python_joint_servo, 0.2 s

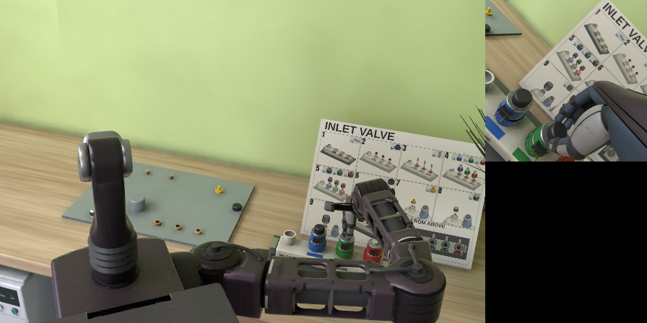R joints 83 125 -83 112 82 -49 21, 273 -557 116, 9 -2 -100, 88 -47 9, 18, tips 12 17 105, 20 48 106, 5 48 106, -9 35 47, -18 35 43. Torso joints 659. Base. Camera -566 66 877, 79 -33 -51, -36 -93 5
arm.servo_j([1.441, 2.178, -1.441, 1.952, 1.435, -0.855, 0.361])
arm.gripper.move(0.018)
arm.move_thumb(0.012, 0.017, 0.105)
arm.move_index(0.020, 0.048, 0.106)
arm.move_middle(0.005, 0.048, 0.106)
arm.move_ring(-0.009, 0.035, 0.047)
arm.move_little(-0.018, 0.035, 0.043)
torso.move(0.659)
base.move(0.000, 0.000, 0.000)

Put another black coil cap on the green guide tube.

arm.servo_j([1.439, 2.167, -1.440, 1.944, 1.431, -0.854, 0.366])
arm.gripper.move(0.003)
arm.move_thumb(0.013, 0.031, 0.102)
arm.move_index(0.019, 0.042, 0.103)
arm.move_middle(0.005, 0.042, 0.103)
arm.move_little(-0.018, 0.034, 0.044)
